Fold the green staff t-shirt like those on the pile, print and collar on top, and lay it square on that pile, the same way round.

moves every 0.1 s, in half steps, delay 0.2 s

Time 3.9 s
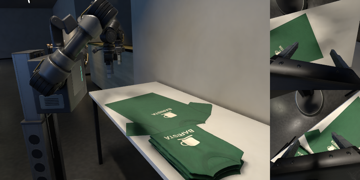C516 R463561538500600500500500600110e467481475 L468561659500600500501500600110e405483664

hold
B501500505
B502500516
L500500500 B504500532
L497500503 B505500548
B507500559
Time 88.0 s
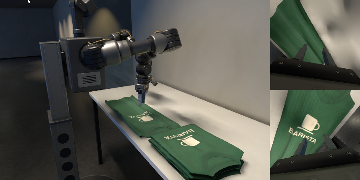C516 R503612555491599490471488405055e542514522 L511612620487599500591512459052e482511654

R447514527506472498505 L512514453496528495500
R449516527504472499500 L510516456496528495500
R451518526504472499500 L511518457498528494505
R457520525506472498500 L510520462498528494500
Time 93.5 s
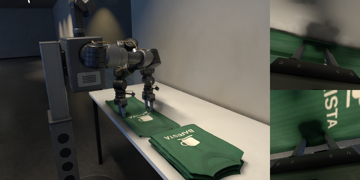C516 R473638573501600500542500409056e523541553 L520638594500600500542500409056e492528632

hold
R500504500499500502493 L500506500498500501492
hold
hold
R502506499500500500500
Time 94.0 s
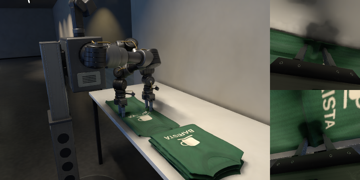C516 R473638573500600500542500409050e523541553 L520638594500600499542499409049e492528632

R502504499500500500492 L500508500501500502493
hold
L500506500500500500500
R500506500
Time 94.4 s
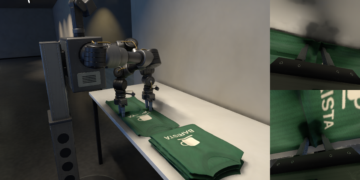C516 R473638573500600500542500409042e523541553 L520638593500600500542500409042e492528632

R500506500500500500493 L500506500500500500492
hold
R502504499
hold
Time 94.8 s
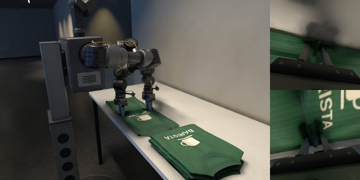C516 R473638573501600500542500409036e523541553 L520638593500600500542500409035e492528632

R502506499500500500492 L499506502500500500493
hold
R499504498
hold
